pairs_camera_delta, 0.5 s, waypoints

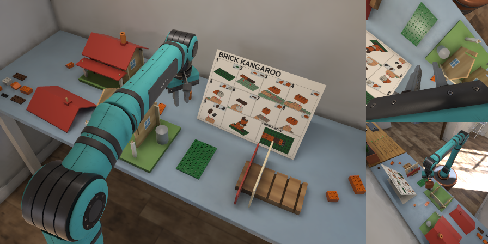R -6 -75 1088, 0 67 74, -90 32 -29, 28. Base. Camera 977, 0 -68 -74

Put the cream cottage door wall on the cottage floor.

position x=+163 y=+81 z=-68 rotation rx=-0.4 ry=+23.6 rz=+25.5 | base forward=+0 left=+0 turn_left=+0.0
